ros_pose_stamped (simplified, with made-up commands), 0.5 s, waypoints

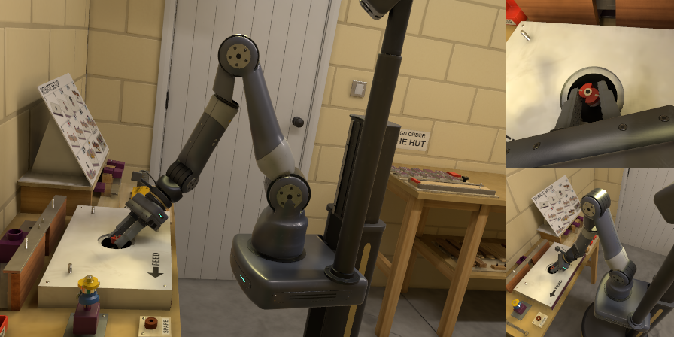R 480 -4 44, 69 30 -66, 40 -92 0, 26. Base. Camera 540 1042 542, -33 -91 -26, -94 30 15
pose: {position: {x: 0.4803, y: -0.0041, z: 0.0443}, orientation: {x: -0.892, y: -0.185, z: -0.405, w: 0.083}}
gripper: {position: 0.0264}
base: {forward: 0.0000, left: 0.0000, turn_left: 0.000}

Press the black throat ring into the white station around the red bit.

pose: {position: {x: 0.4804, y: -0.0032, z: 0.0449}, orientation: {x: -0.893, y: -0.185, z: -0.401, w: 0.082}}
gripper: {position: 0.0394}
